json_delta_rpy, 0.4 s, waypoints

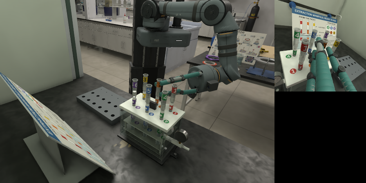R 575 -116 227, 19 -98 -7, -48 -16 86, 34. Camera 1062 -300 485, -86 17 -48, 17 98 5

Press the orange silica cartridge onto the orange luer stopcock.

{"arm": {"position": {"x": -11.9, "y": 57.8, "z": 32.2}, "rotation": {"roll": -0.2, "pitch": -0.1, "yaw": 0.1}}}
